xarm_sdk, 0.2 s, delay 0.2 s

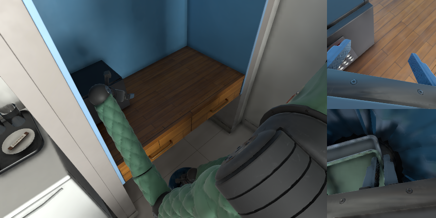R 476 71 126, 21 34 -92, 95 -30 11, 10. L 794 168 875, 50 -57 -65, -80 -59 -10, 110. Camera 69 431 1519, 56 -39 -73, -63 -77 -7
right.set_servo_cartesian([476.1, 70.6, 126.2, 172.9, -22.5, 75.4])
right.set_gripper_position(77)
left.set_servo_cartesian([793.5, 168.2, 874.8, -170.8, -49.0, -60.9])
left.set_gripper_position(850)

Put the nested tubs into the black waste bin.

right.set_servo_cartesian([476.6, 71.4, 133.4, 172.4, -22.8, 75.6])
right.set_gripper_position(2)
left.set_servo_cartesian([793.6, 168.2, 874.3, -170.7, -49.0, -60.9])
